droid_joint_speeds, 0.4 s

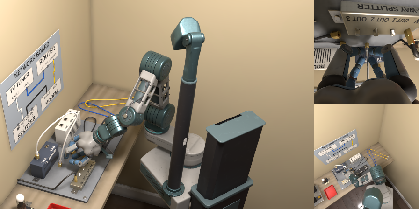R joints -26 -88 3 141 38 7 8, 266 454 77, 42 56 -71, -15 82 56, 23, tips 0 -21 158, 21 0 157, 0 21 157, -21 0 158. Torso joints 551. Base. Camera -910 912 1312, 64 -47 -61, -55 -83 7

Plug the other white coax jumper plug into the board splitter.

[0.01, 0.01, 0.01, 0.00, -0.01, -0.02, 0.00, 0.85, 0.000, 0.000, 0.000, 0.000, 0.000, 0.000, 0.000, 0.000, 0.000, 0.000, 0.000, 0.000, 0.000, 0.000, 0.000, 0.000]
